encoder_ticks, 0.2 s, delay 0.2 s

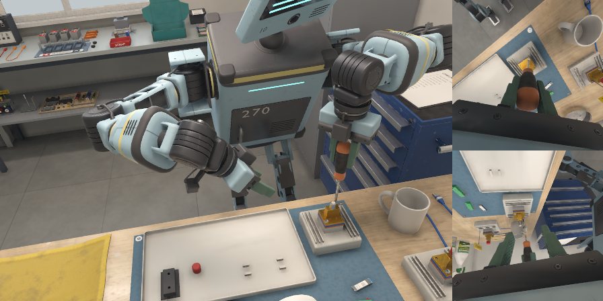R joints 125 45 -83 88 -49 82 -58, 516 -147 226, -16 64 -75, -97 -23 0, 50. L joints 142 15 -94 82 -66 96 17, 503 43 240, 0 0 -100, 77 64 0, 29. Torso joints 412. Base. Camera 1041 -293 740, -78 11 -61, 20 98 -7
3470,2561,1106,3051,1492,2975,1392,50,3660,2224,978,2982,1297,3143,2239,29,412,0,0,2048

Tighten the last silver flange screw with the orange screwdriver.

3473,2561,1107,3051,1492,2977,1394,50,3716,2219,898,2980,1355,3097,2816,1,411,0,0,2048
